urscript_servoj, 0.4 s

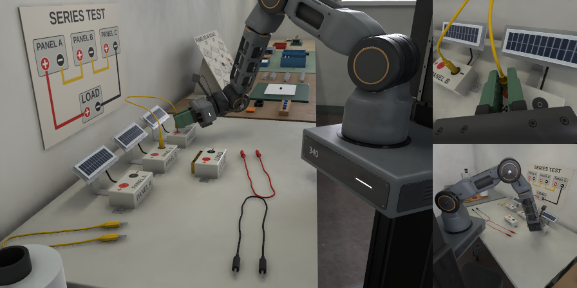R joints 68 57 100 107 65 23, 403 -428 78, 95 -6 -29, -7 -100 0, 11. Torso joints 527. Base. Camera 677 650 427, -32 -88 -36, -94 35 -1
servoj([1.1954, 1.0003, 1.7414, 1.8663, 1.1271, 0.4022])
rq_move(224)
set_torso([0.527])
set_base([0.000, 0.000, 0.0000])

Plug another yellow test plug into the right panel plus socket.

servoj([1.1943, 1.0320, 1.7256, 1.8733, 1.1298, 0.3870])
rq_move(255)
